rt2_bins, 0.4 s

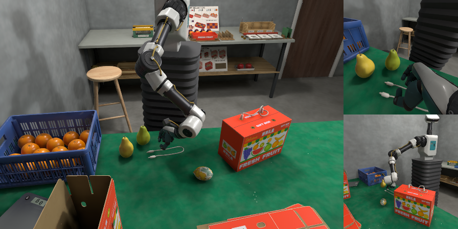R 3 -554 50, -49 -20 -85, -38 92 0, 13, tips 18 27 107, 17 67 108, 6 43 74, -10 40 66, -22 39 60. Base. Camera 188 -1394 781, -13 83 -55, 99 15 0

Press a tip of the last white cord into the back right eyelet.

0 119 128 112 128 128 128 219 128 128 128 128 128 128 128 128 128 128 128 128 128 128 128 128 128 128
